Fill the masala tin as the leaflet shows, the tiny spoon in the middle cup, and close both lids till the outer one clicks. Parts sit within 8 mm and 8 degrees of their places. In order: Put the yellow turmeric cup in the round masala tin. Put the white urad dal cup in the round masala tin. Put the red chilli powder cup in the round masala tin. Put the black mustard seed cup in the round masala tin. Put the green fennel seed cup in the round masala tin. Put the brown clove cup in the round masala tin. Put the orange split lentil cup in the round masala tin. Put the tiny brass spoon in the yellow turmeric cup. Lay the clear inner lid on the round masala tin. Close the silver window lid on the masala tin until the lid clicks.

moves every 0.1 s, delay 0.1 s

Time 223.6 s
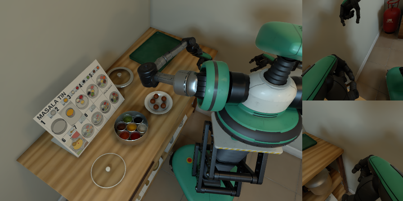C554 R650711468440579513522500598037t515511624i515582626m506544574r490540566l478539559e734661378 L581721466509594468404500472000t517464606i519447608m507457570r490459562l478460557e496675416

L501499497499502500500
hold
hold
hold
B498499507
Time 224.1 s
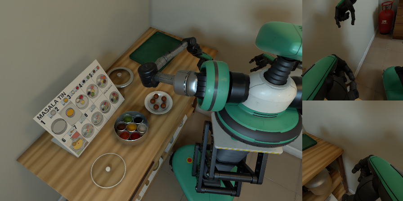C554 R650711468440579513522500598037t515511624i515582626m506544574r490540566l478539559e734661378 L582721464508594466403499476000t517464606i519447608m507457570r490459562l478460557e497675416

B495497519
B491495533
B488493546
B485492557
B483490565
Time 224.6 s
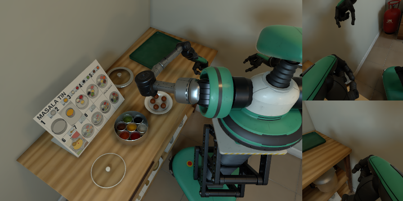C554 R640711468439579506510500599037t515511624i515582626m506544574r490540566l478539559e733661386 L572721457512594467406499465000t517464606i519447608m507457570r490459562l478460557e494675402

B482489571
B481488575
B481489575
B482489572
B483490567
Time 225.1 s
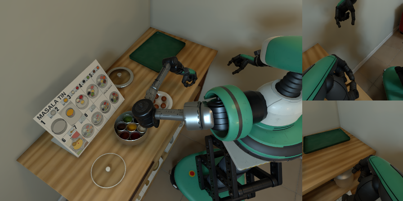C554 R617711463440579490484500599037t515511624i515582626m506544574r490540566l478539559e728661408 L554721434520594472419499441000t517464606i519447608m507457570r490459562l478460557e493675362

B484491559
B487493549
L500500500 B491495537
B494497523
B498499510
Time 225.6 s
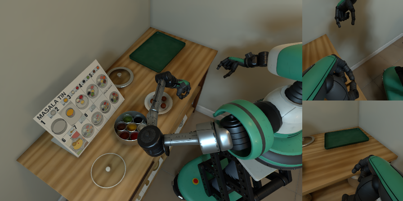C554 R602711456442579479466500594037t515511624i515582626m506544574r490540566l478539559e721661424 L546721416525594476431500427000t517464606i519447608m507457570r490459562l478460557e500675331

B502501510
B507504520
B512508534
B517511546
B520514557
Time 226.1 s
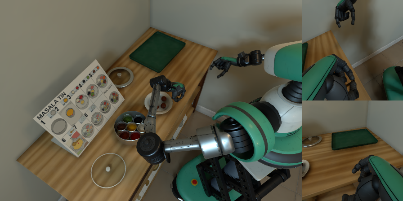C554 R590711456444579474458500591037t515511624i515582626m506544574r490540566l478539559e712661433 L537721411526594478438499422000t517464606i519447608m507457570r490459562l478460557e499675324

B522516565
B524517571
B525518575
B525518575
B524517572
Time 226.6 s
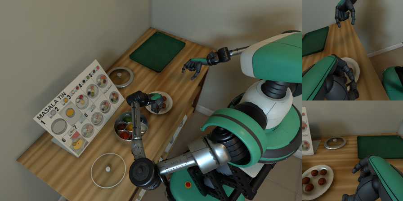C554 R548711451453579461436500577037t515511624i515582626m506544574r490540566l478539559e675661458 L508721394531594485460499409000t517464606i519447608m507457570r490459562l478460557e494675300

B522516567
B520514558
B516511547
B512508535
B507505522
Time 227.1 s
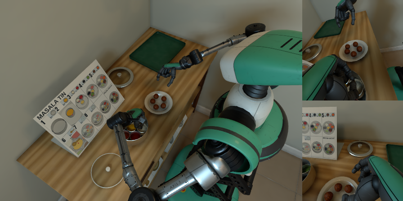C554 R514711438462579452421500562037t515511624i515582626m506544574r490540566l478539559e635661473 L488721374534594493480500402000t517464606i519447608m507457570r490459562l478460557e495675278

hold
hold
hold
hold
hold
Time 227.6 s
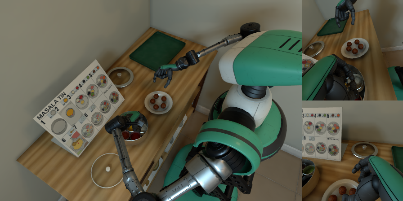C554 R512711436463579451420500560037t515511624i515582626m506544574r490540566l478539559e628661474 L487721371534594493483499402000t517464606i519447608m507457570r490459562l478460557e496675274

hold
hold
hold
hold
Le496489499
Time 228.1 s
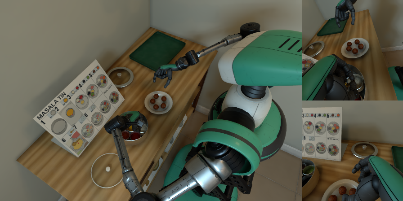C554 R512711436463579451420500560037t515511624i515582626m506544574r490540566l478539559e628661474 L487721371534594493483499402000t517464606i519447608m507457570r490459562l478460557e496675274

Le493481498
Le493479498
Le494480499
Le495480499
Le495481500
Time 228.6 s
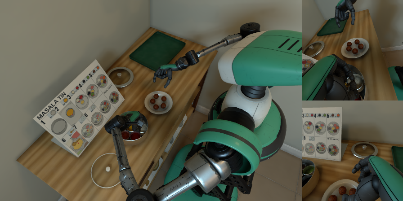C554 R511711436463579451420500560037t515511624i515582626m506544574r490540566l478539559e628661474 L487721371534594493482499402000t517464606i519447608m507457570r490459562l478460557e493667274

Le495482502
Le496482501
Le496482502
Le496482503
hold
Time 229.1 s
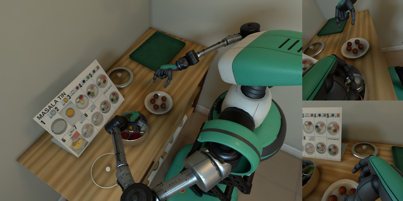C554 R511711436463579451420500560037t515511624i515582626m506544574r490540566l478539559e628661474 L487721371534594493482499402000t517464606i519447608m507457570r490459562l478460557e490657274

Le499493501
hold
hold
hold
L499500501500504500500
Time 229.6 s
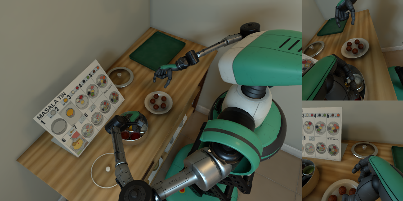C554 R511711436463579451420500560037t515511624i515582626m506544574r490540566l478539559e628661474 L487721371534594493482499402000t517464606i519447608m507457570r490459562l478460557e490653275

L497500502500509500500
L496500503500514500500
L496500504500517500500
L496500505500518500500
L495500505500519500500
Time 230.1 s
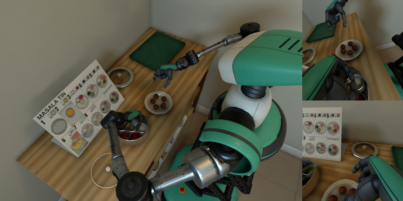C554 R511711436463579451420500560037t515511624i515582626m506544574r490540566l478539559e628661474 L485721373532594486461500408000t517464606i519447608m507457570r490459562l478460557e487655281

L496500504500520500500e491502528
L496501504500520500500e492500528
L495501505500519500500
L495501505499519501500
L496501504499519501500
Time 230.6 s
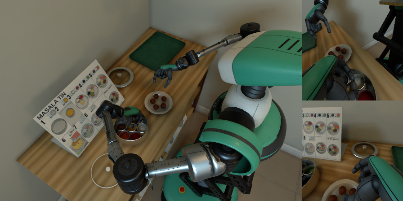C554 R511711436463579451420500560037t515511624i515582626m506544574r490540566l478539559e628661474 L482722375525594476431500428000t517464606i519447608m507457570r490459562l478460557e483656296

L496501504500520500500
L496501504500520500500
L497502504500519500500
L497503504500519500500e500499527
L496503504500520501500
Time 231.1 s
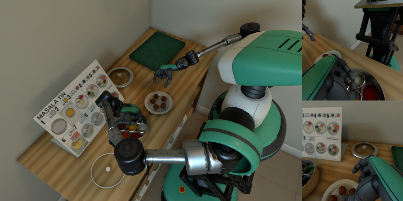C554 R511711436463579451420500560037t515511624i515582626m506544574r490540566l478539559e628661474 L480723376515594469410500457000t517464606i519447608m507457570r490459562l478460557e482658310

L496502504499520501500
L497502504499519500500
L497503503500519500500
L497503503500519500500
L497503503500520501500
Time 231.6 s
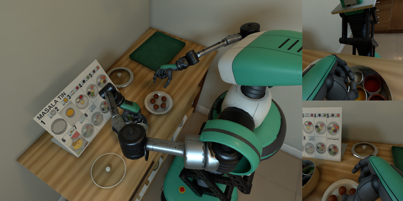C554 R511711436463579451420500560037t515511624i515582626m506544574r490540566l478539559e628661474 L477724378503594466400500492000t517464606i519447608m507457570r490459562l478460557e484658323

L497503503500520501500e505497520
L497503503500519500500
L497503503500519500500
L497504502499520500500
L497503503500520501500
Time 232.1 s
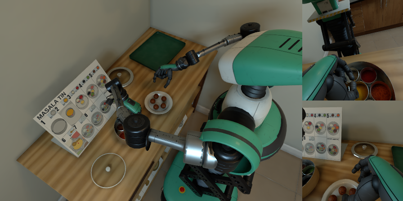C554 R512711436463579451420500560037t515511624i515582626m506544574r490540566l478539559e628661474 L475726380491594467404500528000t517464606i519447608m507457570r490459562l478460557e486658333

L497503503500519500500
L497503502500517500500
L498503501500514500500
L499502501500511501500
Le500496504
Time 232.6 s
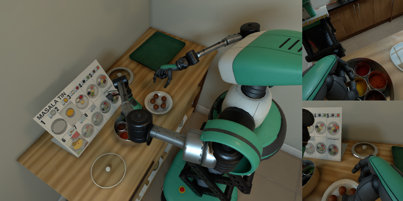C554 R511711436463579451420500560037t515511624i515582626m506544574r490540566l478539559e628661474 L474728381481594472417500556000t517464606i519447608m507457570r490459562l478460557e488658338

hold
L500499500500500500500
hold
L500501499499500500500
L500507497497499502500
L499513494495499504500
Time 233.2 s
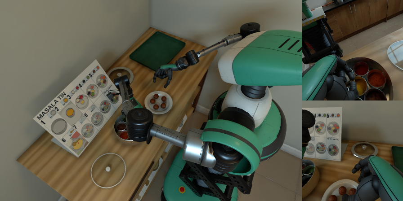C554 R511711436463579451420500560037t515511624i515582626m506544574r490540566l478539559e628661474 L473728381480594472419500558000t517464606i519447608m507457570r490459562l478460557e489657339

L498515493494499504500
L498515493494499503500
L498514495496499503500
L499513496
L499512497
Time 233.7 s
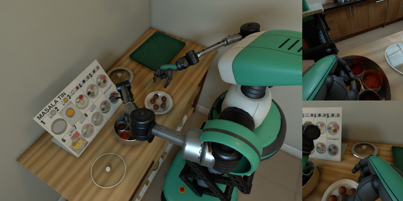C554 R511711436463579451420500560037t515511624i515582626m506544574r490540566l478539559e628661474 L472736378475589463418500557000t517464606i519447608m507457570r490459562l478460557e491662342

L498511497
hold
L500502500
hold
hold
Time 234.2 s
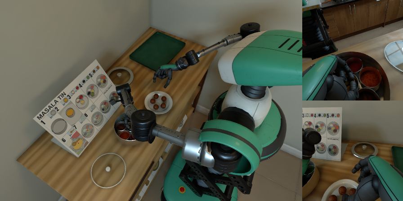C554 R511711436463579451420500560037t515511624i515582626m506544574r490540566l478539559e628661474 L471740377474589463418500557000t517464606i519448608m507457570r490459562l478460557e492665342

Lt500499500i500501499
hold
Lt500501500i500499500
Lt500502500i500498500
Lt500503500i500497500
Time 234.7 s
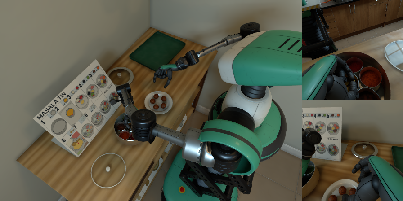C554 R511711436463579451420500560037t515511624i515582626m506544574r490540566l478539559e628661474 L472740377474589463418500557000t517464607i519448608m507457570r490459562l478460557e492665342

Lt500503500i499496500
Lt500504500i499492500m500500502r500500502l500500501
Lt500502500i499492500
Lt501500500m500500502r500500502l500500502
Lt500499500m500500502r500500502
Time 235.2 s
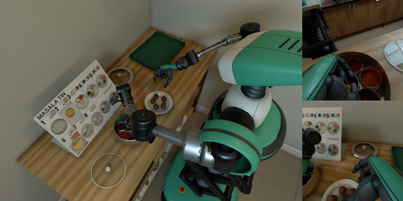C554 R511711436463579451420500560037t515511624i515582626m506544574r490540566l478539559e628661474 L472740377474589463418500557006t517469606i518440607m507457572r490460564l478460558e492665342

L500498500t500499500
L500492500l501501501
L501486501501500499500i500501501
L503482504503500498500i500501500
L505481507506500496500i500501500e494486494
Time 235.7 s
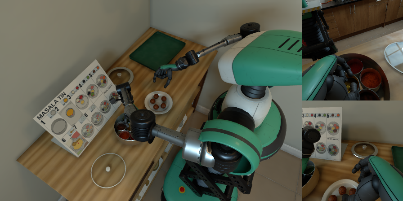C554 R511711436463579451420500560037t515511624i515582626m506544574r490540566l478539559e628661474 L472737377475590463418500557006t517468606i518437608m507457574r490460566l479461560e491663341

L507482510508500494500
L508483512509500493500
L507487511508500494500
L505491508506500496500
L503496504503500498500
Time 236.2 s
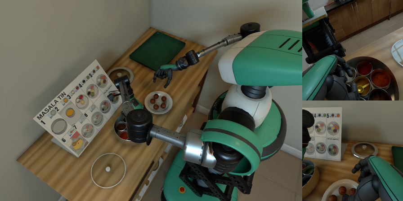C554 R511711436463579451420500560037t515511624i515582626m506544574r490540566l478539559e628661474 L476728383484596476418500557005t517468606i518438608m507457574r490460566l479461560e488658338

hold
hold
hold
Lt504499501i499497502m499500502
Lt524487502i498478509m499500514r500501505l500500501
Lt541470495i500450508m497472545r498491535l499500514
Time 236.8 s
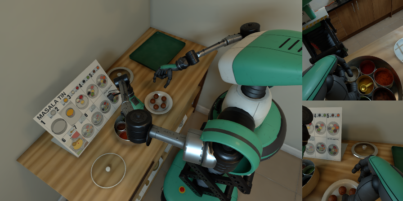C554 R511711436463579451420500560037t515511624i515582626m506544574r490540566l478539559e628661474 L476727384485597478418500557006t520467607i517436609m506457575r490460566l479461560e488657337

Lt542454482i507431491m497419544r494449554l492478540
Lt522448470i509447484m499399515r493405531l483435536
Lt496455470i509471482m501424486r494412500l480422511
Li504490491r499450482l485442486
Lt494490492i501500500m500493494r500486490
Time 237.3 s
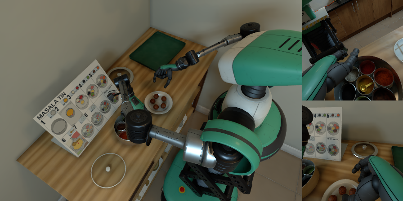C554 R511711436463579451420500560037t515511624i515582626m506544574r490540566l478539559e628661474 L477727384485597478418500557030t563403578i526360601m504356611r482368609l460392598e488657337

Lt498505504i494522518m499521513r501505503l498495496
Lt496522512i491555529m499569514r502546516l502516511
Lt484536513i492579521m501596481r506587496l513560512
Lt472545503i498570506m503575454r506584459l519577480
Lt472537495m502533456r504548451l515558461
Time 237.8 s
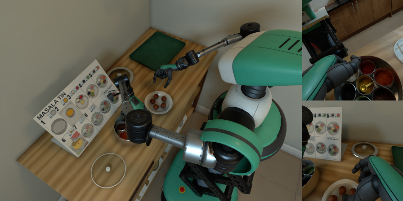C554 R511711436463579451420500560037t515511624i515582626m506544574r490540566l478539559e628661474 L476727384485597478418500557000t547424587i516426629m505441609r488433613l466423604e488657337

Li501514497m501506479l510521465
Lt492509497i500504499m500501493l503502487
Lt498502499m500500497r500500494l501500495
Lt497502499l500499496
hold
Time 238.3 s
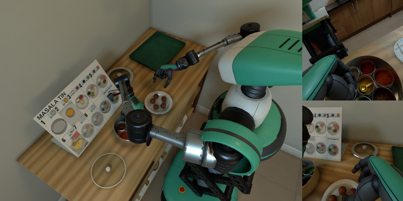C554 R511711436463579451420500560037t515511624i515582626m506544574r490540566l478539559e628661474 L476727384485597478418500557000t523454582i518452625m506456574r490460568l478462562e488657337

Lt498502499
hold
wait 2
L498506493498500502500
L497512487495500504500
L496515486493500505500
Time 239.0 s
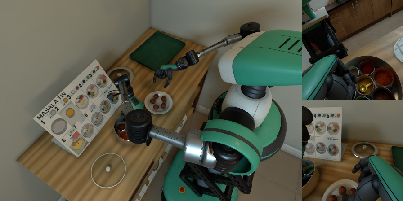C554 R512711436463579451420500560037t515511624i515582626m506544574r490540566l478539559e628661474 L476728383484596477418500557000t521456581i518452625m506456574r490460566l478461560e488658337

L497514488494500504500
L498513493496500503500
L500513497
L500512500
L499512500
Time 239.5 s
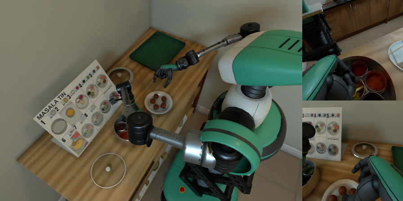C554 R511711436463579451420500560037t515511624i515582626m506544574r490540566l478539559e628661474 L475736378479593469418500557000t521456581i518452625m506456574r490460566l478461560e489661337

L500511500
L500510500
hold
L500505500
hold
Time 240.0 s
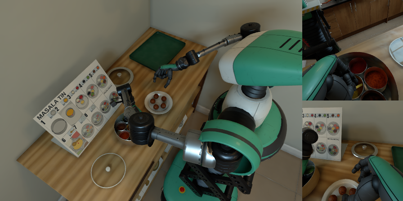C554 R512711436463579451420500560037t515511624i515582626m506544574r490540566l478539559e628661474 L475740378478593469418500557000t521456581i518453624m506456574r490460566l478461560e490664339

Li499499501
hold
L499504500
L499501500
L499499500
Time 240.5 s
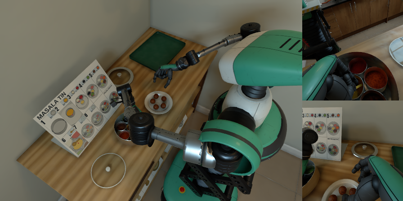C554 R512711436463579451420500560037t515511624i515582626m506544574r490540566l478539559e628661474 L475740378478593469418500557000t521456580i518455624m506456574r490460566l478461560e490664339

L499498500i499497501
L498499501i499497501
L498499501
L498499501i500499500
L498500501
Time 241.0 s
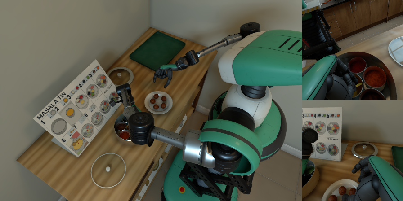C554 R512711436463579451420500560037t515511624i515582626m506544574r490540566l478539559e628661474 L474740378479593469418500557000t521456580i517451625m506456574r490460566l478461560e490664339

L498499501i500501500
L500497500i500501500e499495500
L501493499
L501487499
L501482500501500499500
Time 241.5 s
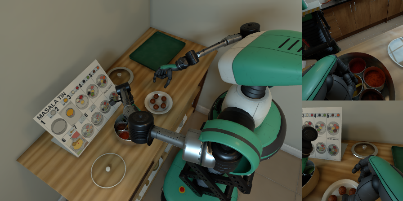C554 R511711436463579451420500560037t515511624i515582626m506544574r490540566l478539559e628661474 L473738378478593469418500557000t521456580i517452624m506456574r490460566l478461560e490662339

L503480506503500497500
L505480511506500496500
L506484513507500495500
L505488511506500496500
L503493506
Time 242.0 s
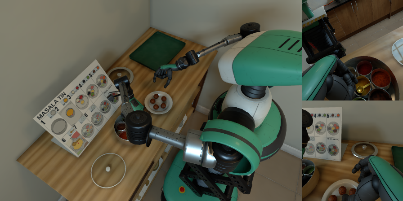C554 R511711436463579451420500560037t515511624i515582626m506544574r490540566l478539559e628661474 L476729383484596477418500557000t521456580i517453624m506456574r490460566l478461560e488658337

L501497502501500499500
hold
hold
L499506495497500502500
L497512489494500504500
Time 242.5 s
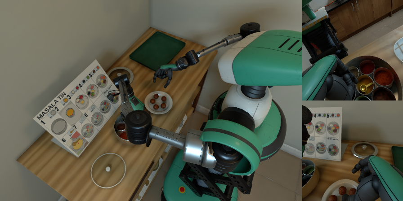C554 R511711436463579451420500560037t515511624i515582626m506544574r490540566l478539559e628661474 L476727384485597479418500557000t521456580i517453624m506456574r490460566l478461560e488658337

L496515487493500505500e502504503
L496516489493500505500e503504505
L498516493
L500515497
L500513500
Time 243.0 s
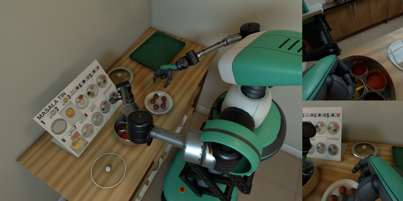C554 R511711436463579451420500560037t515511624i515582626m506544574r490540566l478539559e628661474 L474736378479593469418500557000t521456580i517453624m506456574r490460566l478461560e489661338

L500512500
L499507500
L498502501
L498500501
L498500501
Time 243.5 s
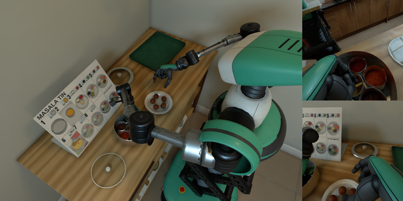C554 R511711436463579451420500560037t515511624i515582626m506544574r490540566l478539559e628661474 L474740379479593469418500557000t521456580i517453624m506456574r490460566l478461560e490664340

L498500501i500499500
L498499501
L500496500
L502492500i500498501
L501487499i500498501
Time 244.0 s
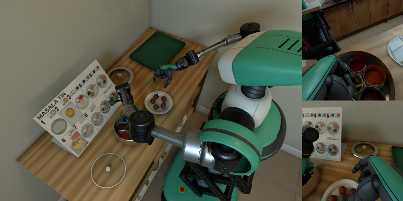C554 R511711436463579451420500560037t515511624i515582626m506544574r490540566l478539559e628661474 L473739379479593469418500557000t521456580i518454624m506456574r490460566l478461560e490664340

L501483500
L503480505503499498500
L506480511506500496500
L506484511507500495500e497490497
L505488509506500495500
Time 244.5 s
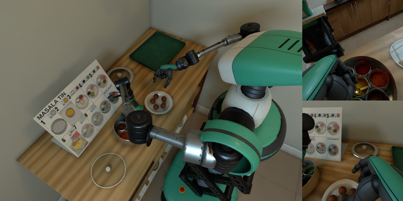C554 R511711436463579451420500560037t515511624i515582626m506544574r490540566l478539559e628661474 L475730382482595475418500557000t521456580i518452625m506456574r490460566l478461560e488659337

L503493505
L501497502501500499500
hold
L500500500
L499501499
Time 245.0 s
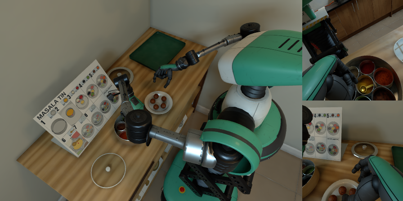C554 R511711436463579451420500560037t515511624i515582626m506544574r490540566l478539559e628661474 L476727384486597479418500557000t521456580i518452625m506456574r490460566l478461560e488657337

L492507498499500501500
L485514496498500502500
L485516497498500502500
L489515498498500501500
L495514499
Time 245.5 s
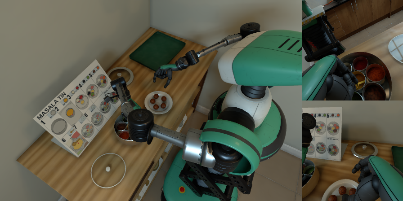C554 R511711436463579451420500560037t515511624i515582626m506544574r490540566l478539559e628661474 L471733383484596476418500557000t521456580i518452625m506456574r490460566l478461560e489660340

L499513499
L500512499
L500511500
L500507502
L501502503
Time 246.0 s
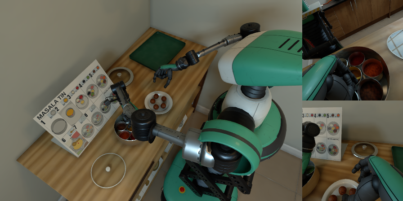C554 R511711436463579451420500560037t515511624i515582626m506544574r490540566l478539559e628661474 L470740383484596476418501557000t521456580i518452625m506456574r490460566l478461560e492664343

L502500503
L502500502
L502500502
L502499502
L502499502
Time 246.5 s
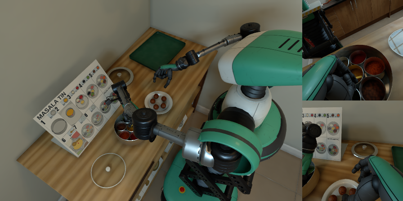C554 R511711436463579451420500560037t515511624i515582626m506544574r490540566l478539559e628661474 L471740384484596476418500557000t521456580i518452625m506456574r490460566l478461560e493665344

hold
hold
hold
L499500498
L497500496
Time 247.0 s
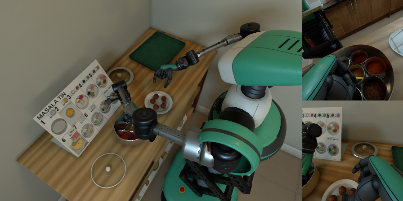C554 R511711436463579451420500560037t515511624i515582626m506544574r490540566l478539559e628661474 L471740384484596476418500557000t521456580i518452625m506456574r490460566l478461560e493665344

L498500495
L499500495
L500500496
L502500498
L502500498
